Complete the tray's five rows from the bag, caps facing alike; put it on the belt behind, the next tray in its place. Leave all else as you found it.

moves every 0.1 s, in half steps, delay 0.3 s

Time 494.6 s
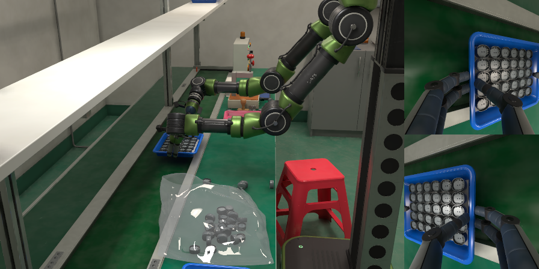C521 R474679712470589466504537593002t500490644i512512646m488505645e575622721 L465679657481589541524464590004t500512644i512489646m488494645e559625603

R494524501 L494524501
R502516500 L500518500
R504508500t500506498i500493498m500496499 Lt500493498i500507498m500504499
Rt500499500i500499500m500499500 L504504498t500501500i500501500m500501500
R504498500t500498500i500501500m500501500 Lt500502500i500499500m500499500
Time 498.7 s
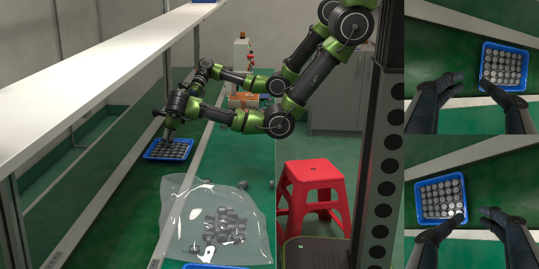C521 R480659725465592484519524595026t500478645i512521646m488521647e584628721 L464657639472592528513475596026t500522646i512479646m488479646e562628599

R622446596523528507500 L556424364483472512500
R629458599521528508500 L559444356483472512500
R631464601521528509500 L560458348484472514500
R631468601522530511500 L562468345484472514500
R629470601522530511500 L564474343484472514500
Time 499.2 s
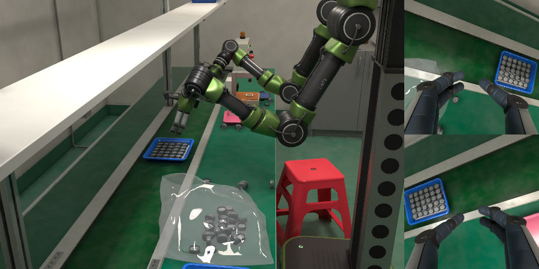C521 R502642742459591505538512592026t500478645i512521646m488521647e599635720 L473637614461592511495487599026t500522646i512479646m488479646e570632593

R627470599520528512500 L564476343484472516500
R623470598520526512500 L563476341484474516500
R605476582518522512500 L563476341486474518500
R582480565513518510500 L563476341486474518500
R551488542 L562476345486474520500
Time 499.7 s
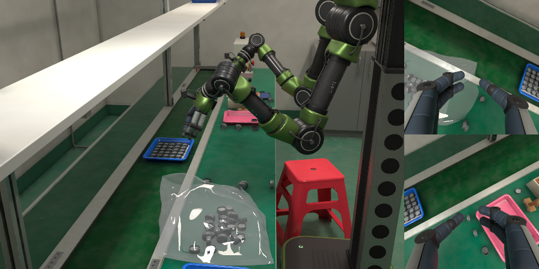C521 R528636762455586526555503584026t500478645i512521646m488521647e615640717 L485630583452587493477495597026t500522646i512479646m488479646e581636587

L560478350486476520500
R511498509502502500500 L551480373490480517500
R504500503502502500500 L540484400492484513500
L527490438495490509500
hold
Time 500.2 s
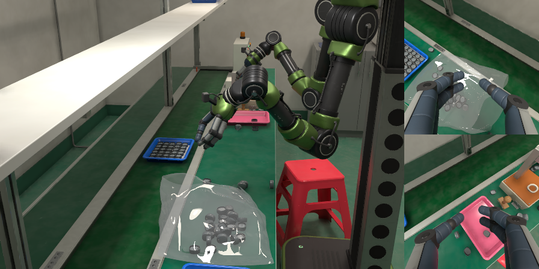C521 R543632774453580537563501577026t500478645i512521646m488521647e622641714 L497625552443579477461499592026t500522646i512479646m488479646e590638582

hold
hold
hold
hold
R502498500
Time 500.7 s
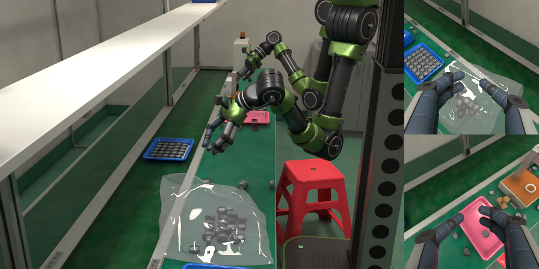C521 R544632775454580538564500577026t500478645i512521646m488521647e622641714 L502623538440574470455500589026t500522646i512479646m488479646e593639580

L502500500
L500500500
hold
L500500500
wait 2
R502498500 L502496500
R502488500e498490502 L502488500e500490500
R502474500e498474500 L502474500e500476500
R502456500e498458502 L502456500e500458500
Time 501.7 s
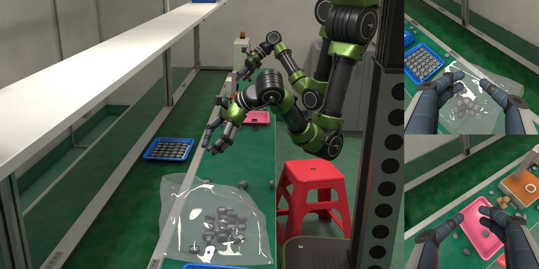C521 R543632775454580538564500577026t500478645i512521646m488521647e622641714 L501623538440574470455500589026t500522646i512479646m488479646e593639580

R502440500e497448504 L502440500e496448498
R502434500e495444507 L504432500e494442497
R502436500e495442507 L502434500e496442497
R502440500e498444502 L502440500e498444500
R502442500e498444502 L502444500e500444502
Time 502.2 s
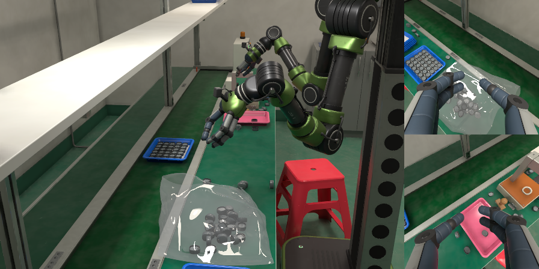C521 R543625775454580538564500577026t500478645i512521646m488521647e622636714 L501616538440574470455500589026t500522646i512479646m488479646e593634580

R502440502e498444502 L502442500e500444500
R502442502e498444502 L502442500e500444500
R502442502e498444500 L502442500e500444500
R502446500e500444498 L502444500e500444502
R502444500e500444500 L502442500e500444502
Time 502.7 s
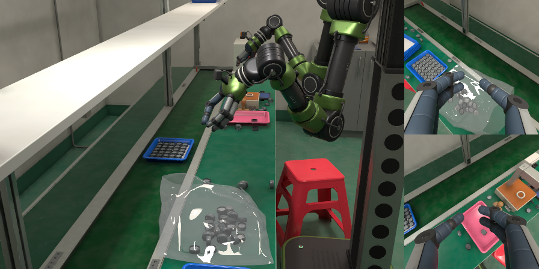C521 R543613775454580538564500577026t500478645i512521646m488521647e621625715 L501604538440574470455500589026t500522646i512479646m488479646e592622579

R502448500e502444498 L502446500e502444504
R502456500e505446493 L502456502e507446507
R502472500e505462493 L502472502e507464507
hold
hold
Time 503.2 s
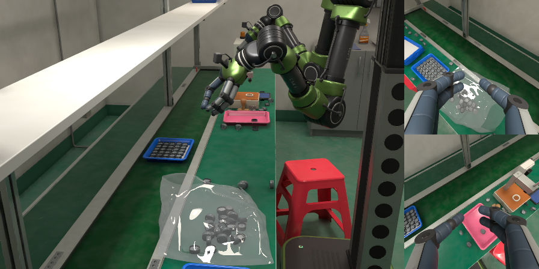C521 R543602775454580538564500577026t500478645i512521646m488521647e621613715 L501593538440574470455500589026t500522646i512479646m488479646e592611579

hold
R502498500
B500504500
B500512500
B500523500
B500533500
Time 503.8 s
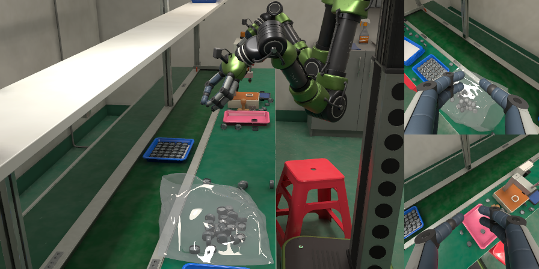C521 R543599775454580538564500577026t500478645i512521646m488521647e622609714 L501591538440574470455500589026t500522646i512479646m488479646e593606580

B500543501
B500551501
B500557500
B500561500
B500565500
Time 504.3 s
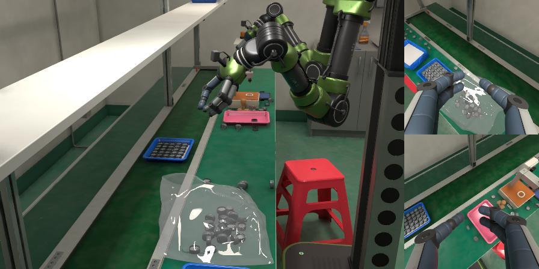C521 R541600759454580538564500577026t500478645i512521646m488521647e620609701 L499591523440574469454500589026t500522646i512479646m488479646e591606567

B500567501
B500567501
B500566501
B500563500
B500558500
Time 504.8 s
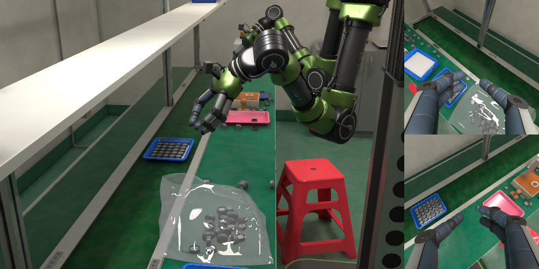C521 R535600727454580538564500577026t500478645i512521646m488521647e614609669 L494591490440574470454500589026t500522646i512479646m488479646e586606535

B500550500
B500543501
B500534501
B500524500
B500513500
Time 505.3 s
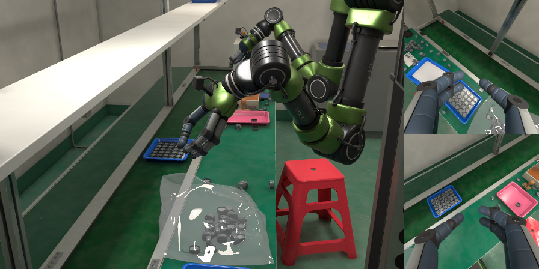C521 R530599696454580538564500577026t500478645i512521646m488521647e609609638 L489591459441575470454500589026t500522646i512479646m488479646e581606504

hold
hold
hold
hold
hold
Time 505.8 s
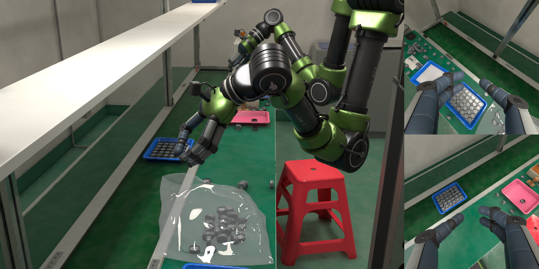C521 R528599687454580538564500577026t500478645i512521646m488521647e607609627 L488591451441574470454500589026t500522646i512479646m488479646e579606493

L508536481495502493500
L516574468490506483500
L524618453485510474500
L529640444482512468500
L532656436481514462500
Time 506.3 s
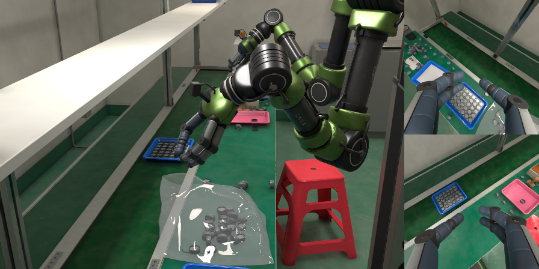C521 R528599688454580538563500577026t500478645i512521646m488521647e607609627 L488593450442575469455502589026t500522646i512479646m488479646e580606493

L536664433481514460500
L536666431483514460500
L534666431483514460500
L534662433483514462500
L533654438485514462500
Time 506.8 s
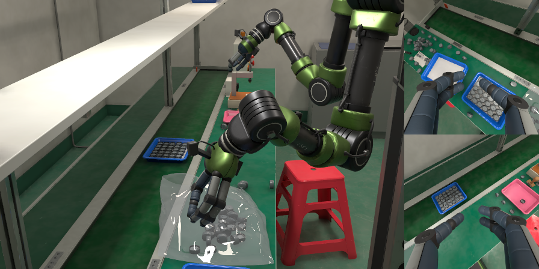C521 R529599688454580538563500577026t500478645i512521646m488521647e607609627 L494622438457583464465522591026t500522646i512479646m488479646e583607495

L528628448488512469500
L521594461491510475500
L513556478
L509526491
hold
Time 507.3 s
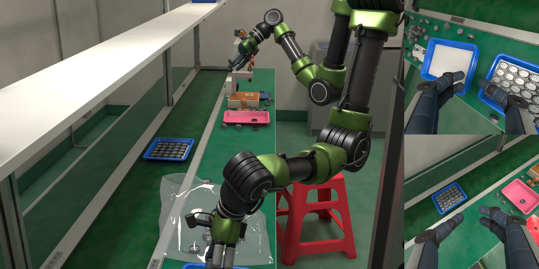C521 R529599688454580538563500577026t500478645i512521646m488521647e607609627 L500653425475587458482538591026t500522646i512479646m488479646e580606492

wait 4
L500498500
hold
hold
L498516484516506500500
L494534468532512500500
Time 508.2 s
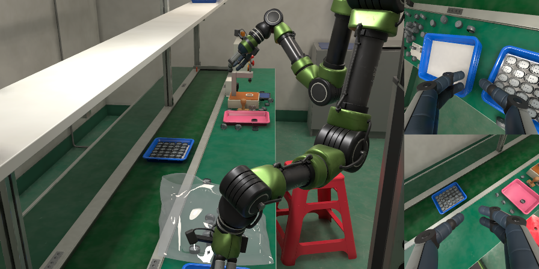C521 R529599688454580538563500577026t500478645i512521646m488521647e607609627 L501658423478588457485541590026t500522646i512479646m488479646e579606490

L490552453544516501500
L490562451544516501500
L489560461534512502500
L491552475520508502500
L493538489
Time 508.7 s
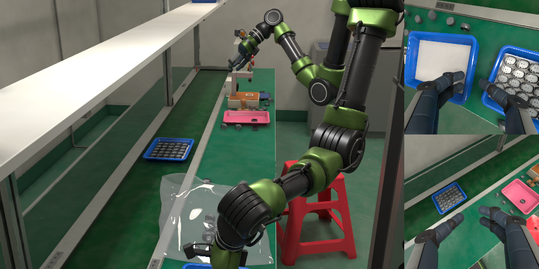C521 R529599688454580538563500577026t500478645i512521646m488521647e607609627 L500664419476593473491526596026t500522646i512479646m488479646e574603483

L496526497t500496500i500504500m500504500
Lt500495500i500505500m500505500
Lt500495500
Lt500495500i500505500m500505500
L502500500t500495500i500505500m500505500
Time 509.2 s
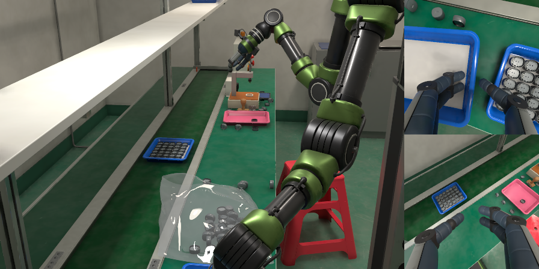C521 R529599688454580538563500577026t500478645i512521646m488521647e607609627 L498674415475596486495514599023t500521646i512481646m488481647e566595470

Lt500495500i500505500m500505500
Lt500495500i500505500m500505500
Lt500499500i500505500m500501500
Li500505500
Lt500493497i500504498m500505498
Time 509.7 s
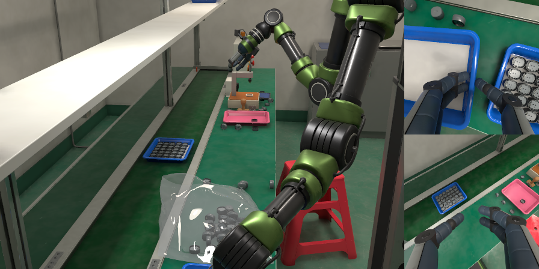C521 R529599688454580538563500577026t500478645i512521646m488521647e607609627 L497674415475596486495514599009t500514646i512488647m488487647e566595469

Lt500482491i500511494m500514494
Lt500473485i500518490m500521490
Lt500471483i500521489m500523489
Lt500473485
Lm500523489
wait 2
L502488502492498499500
L500476504480494498500
L501464506468490500500
L501456508460488499500
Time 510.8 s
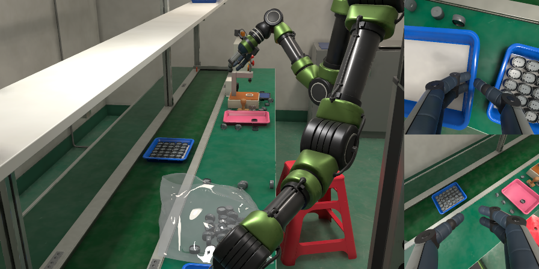C521 R529599688454580538563500577026t500478645i512521646m488521647e607609627 L498674415475596485495514599004t500511644i512490646m488489646e566595469

L501450510456488499500
L501446508456488499500
L503442506464490500500
L502436504472492501500
L502430502482496502500
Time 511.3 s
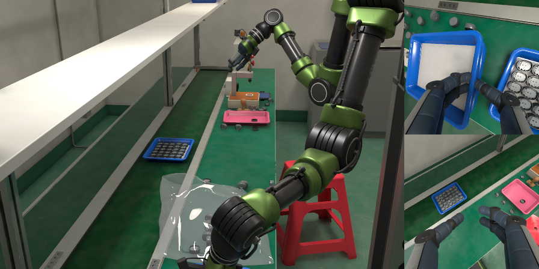C521 R529599688454580538564500577026t500478645i512521646m488521647e607609627 L497667415477590462489537592000t500507643i512494644m488493645e571601480

L502428502490498501500
L502438500
L502452502
hold
L500484500
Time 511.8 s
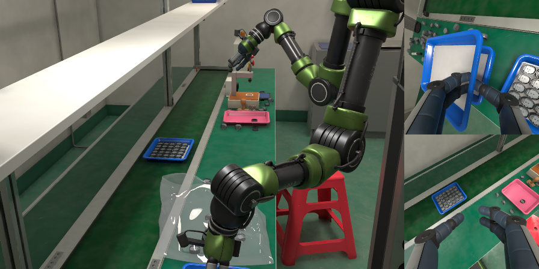C521 R529599688454580538563500577026t500478645i512521646m488521647e607609627 L498654415479582447485551585000t500506643i512493645m488493645e576604488

hold
L502496500498500500500
hold
hold
hold
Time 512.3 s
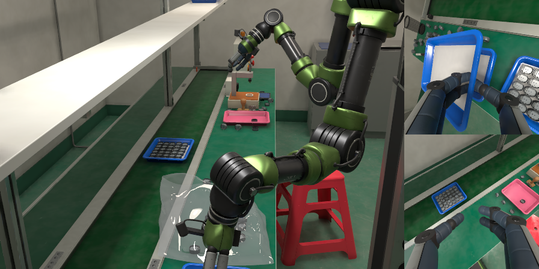C521 R529599688454580538563500577026t500478645i512521646m488521647e607609627 L497649415479582447485551585000t500506643i512493645m488493645e575604488

L501498524
L498498553498500500500
L495498595494500499500
L491496628488500499500
L491496660486500500500
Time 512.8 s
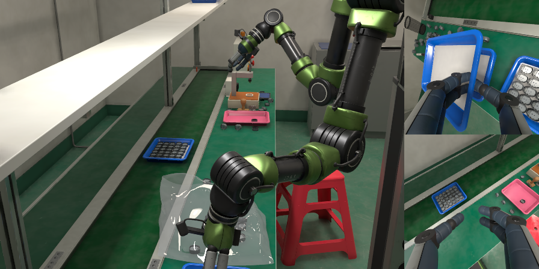C521 R529599688454580538563500577026t500478645i512521646m488521647e607609627 L497649417479582447485551585000t500506643i512493645m488493645e576605488

L491496678484500500500
L493498688488502501500
L496500680492502501500
L498500631
L501500572
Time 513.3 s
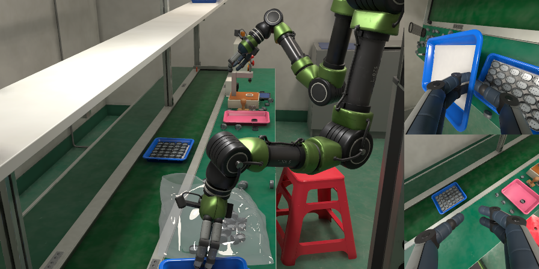C521 R529599688454580538564500577026t500478645i512521646m488521647e607609627 L496649444479578440485558580000t500506643i512493645m488493645e585608501

hold
L501500506
hold
hold
L502498500 B500497500
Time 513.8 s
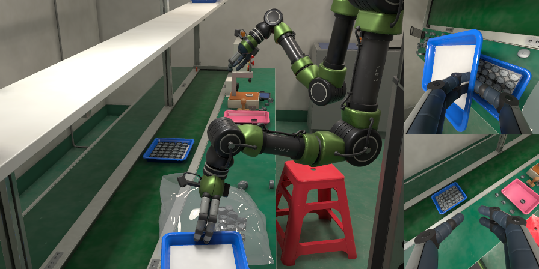C521 R529599688454580538563500577026t500478645i512521646m488521647e607609627 L495649465479576438486560579000t500506643i512493645m488493645e592609507

B500491500
B500481500
B500470500
B500460500
B500452500
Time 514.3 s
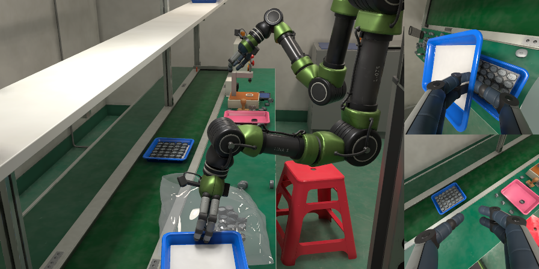C521 R529599689454580538563500577026t500478645i512521646m488521647e608609629 L495650466479576439486559579000t500506643i512493645m488493645e592609508

B500445500
B500439501
B500435501
B499433500
B499433500
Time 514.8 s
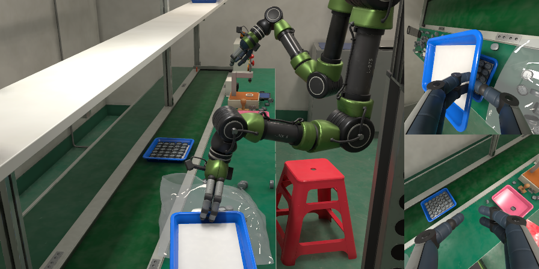C521 R533599713454580538564500577026t500478645i512521646m488521647e611608650 L499649490479576439486560579000t500506643i512493645m488493645e596609529

B500433500
B500436501
B500440500
B500447500
B500454500
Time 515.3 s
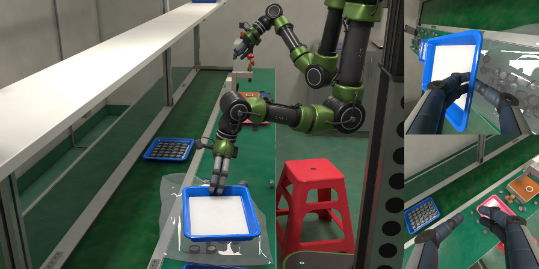C521 R538599748454580538563500577026t500478645i512521646m488521647e616609684 L505649525479576439486560579000t500506643i512493645m488493645e602609563

B500462501
B500472500
B500482500
hold
hold
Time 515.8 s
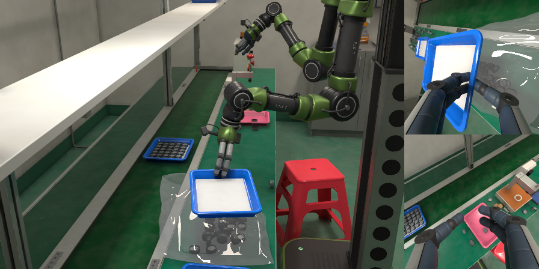C521 R542600772454580538563500578026t500478645i512521646m488521647e621609710 L509649549479576439485560579000t500506643i512493645m488493645e606609589

hold
B500499500
L502498518
L502496550500502500500
L503496576500504500500
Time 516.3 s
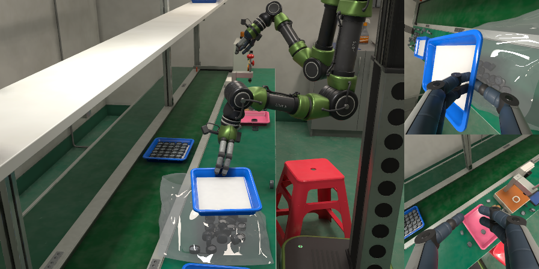C521 R542599774454580538563500578026t500478645i512521646m488521647e621609714 L509649551479576439486559579000t500506643i512493645m488493645e606609594

L503498588
L503500608
L505500638500502500500
L508500668500504500500
L513498686
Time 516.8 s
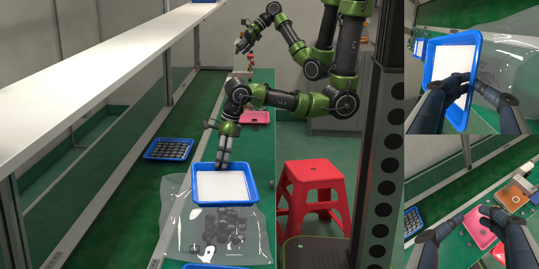C521 R542600775454580538563500577026t500478645i512521646m488521647e621609715 L510649563478576439487559579000t500506643i512493645m488493645e608609595

L517498693500504502500
L521498693500504502500
L525500692502504502500
L529500692502504500500
L533504689502504500500
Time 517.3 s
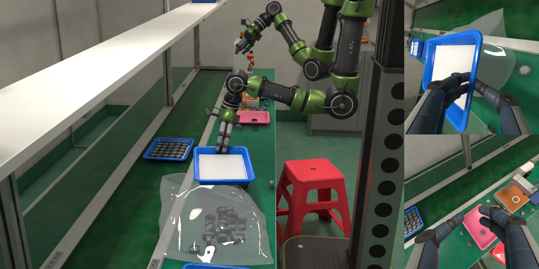C521 R542599775454580538563500577026t500478645i512521646m488521647e621609715 L512649597476576439488560579000t500506643i512493645m488493645e610609596

L537510689502506500500
L543520686
L544534682502504500500
L548550678502504500500
L547564674502504500500
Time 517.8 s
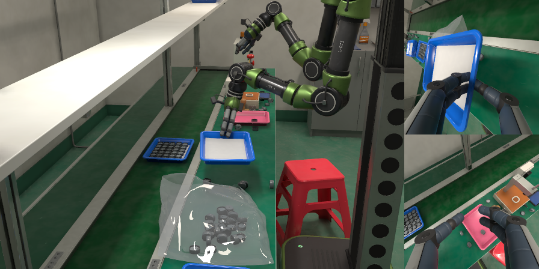C521 R542599775454580538563500577026t500478645i512521646m488521647e621609715 L518650635474576440491560580000t500506643i512493645m488493645e603609602

L549572671504506500500
L551576669506506499500
L552578661508506499500
L548580649
L543576626506504497500
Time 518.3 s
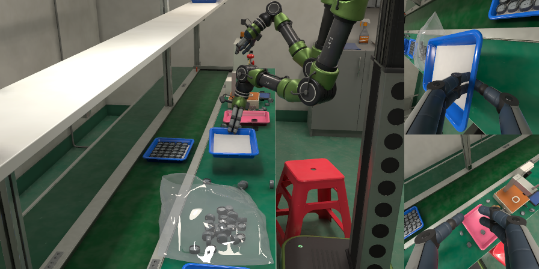C521 R542600775454580538563500577026t500478645i512521646m488521647e621609715 L527661670472576441493560580000t500506643i512493645m488493645e595605617

L532572597
L522564564
L512552535
L506538513
L502524504
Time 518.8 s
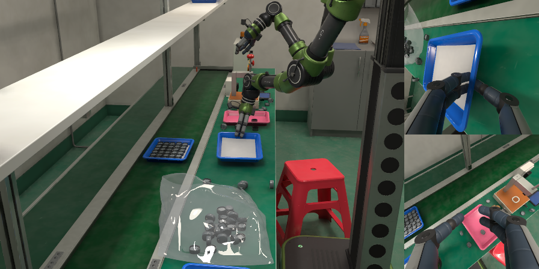C521 R542600775454580538563500577026t500478645i512521646m488521647e621609715 L536677697472577443495558581000t500506643i512493645m488493645e590595640

L502514500t500489495i500510496m500509496
L502506498t500501500i500500501m500501500
Lt500502500i500498500m500499500
Lt500502500i500497500m500498500
Lt500503499i500496499m500496499
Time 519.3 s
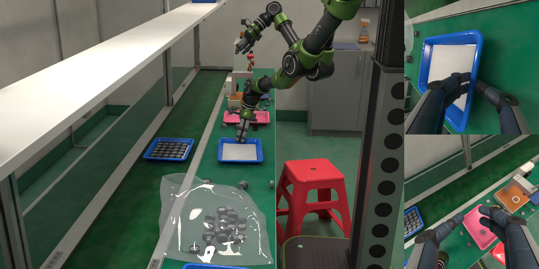C521 R542599775454580538563500577026t500478645i512521646m488521647e621609715 L537684700472578444496557582000t500507643i512493645m488493645e587589648

Lt500509500i500491500m500491500
Lt500513502i500490501m500489501
Lt500514502
Lt500511502i500495501
Lt500505502i500497501
Lt500504502
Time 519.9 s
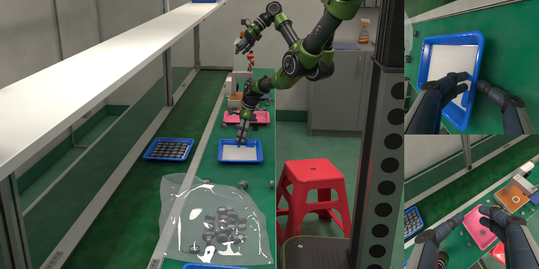C521 R542600775454580538563500577026t500478645i512521646m488521647e621609715 L537684700472578444496557582014t500516643i512485645m488485645e587589648

Lt500504502
hold
Lt500505502m500499501
Lt500506502
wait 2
L507488505t500507502
L512474515502500502500
L519454524506502501500
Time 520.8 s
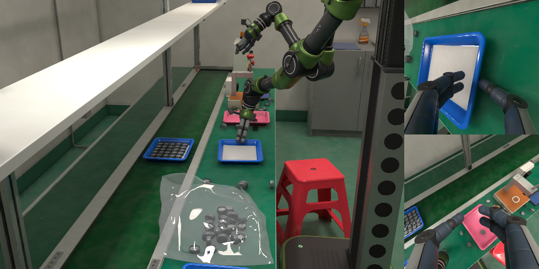C521 R542599775454580538563500577026t500478645i512521646m488521647e621609715 L537684700472578444496557582024t500521645i512480647m488479647e587589648

L523438523512504499500t500500499
L530422513524506497500t500496499
L534412500534510496500
L539398489544512495500
L542382485552516496500
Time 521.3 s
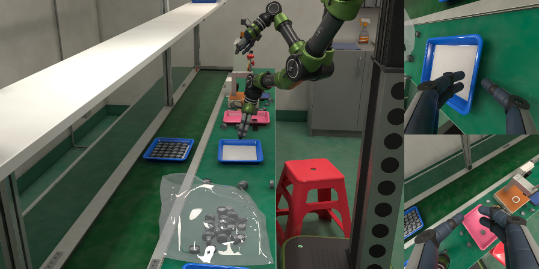C521 R542600776454580538563500577026t500478645i512521646m488521647e621609715 L539677704471580448497554584030t500526646i512479647m488479647e589592645

L544380483554516495500
L540394483548514498500
L531422486536510498500
L517456492
L508480497
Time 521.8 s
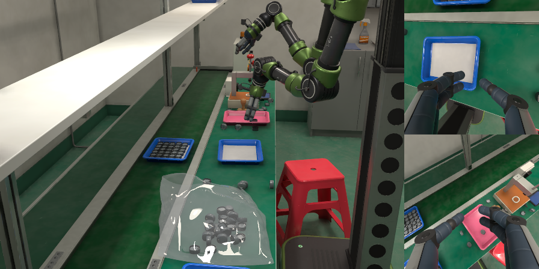C521 R542599775454580538563500578026t500478645i512521646m488521647e621609715 L547656704471593479507524597027t500523646i512479647m488479647e599604623

hold
hold
hold
hold
hold
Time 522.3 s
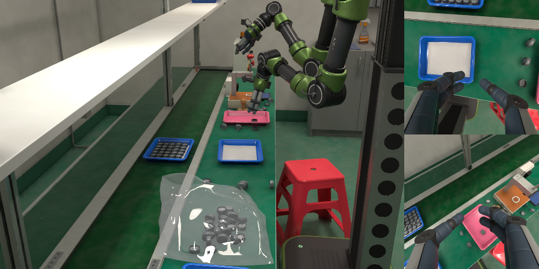C521 R542600775454580538563500577026t500478645i512521646m488521647e621609715 L550649703471595491510512599027t500523646i512479647m488479647e603607614

L502500496
L501500494
hold
hold
hold
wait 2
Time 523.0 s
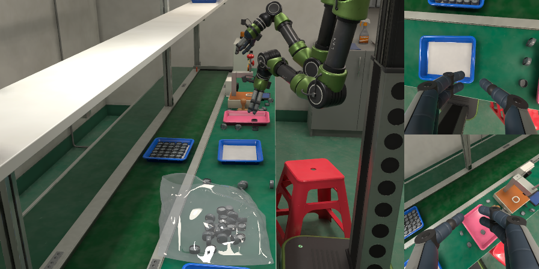C521 R542600775454580538563500577026t500478645i512521646m488521647e621609715 L550649702471595491510512599027t500523646i512479647m488479647e603607614

hold
hold
hold
hold
hold
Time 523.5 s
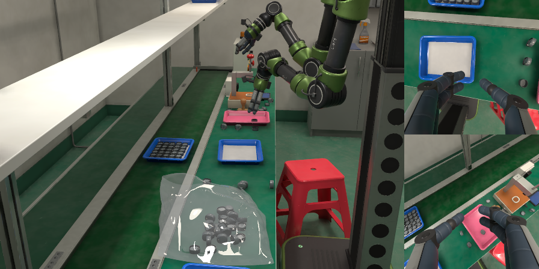C521 R542600775454580538563500577026t500478645i512521646m488521647e621609715 L550649702471595491510512599027t500523646i512479647m488479647e603607614

hold
hold
hold
hold
hold
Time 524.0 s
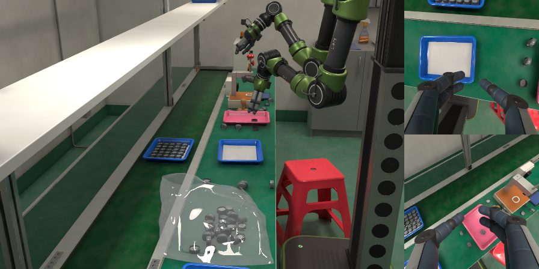C521 R542600775454580538563500577026t500478645i512521646m488521647e621609715 L550649702471595491510512599027t500523646i512479647m488479647e603607614

done
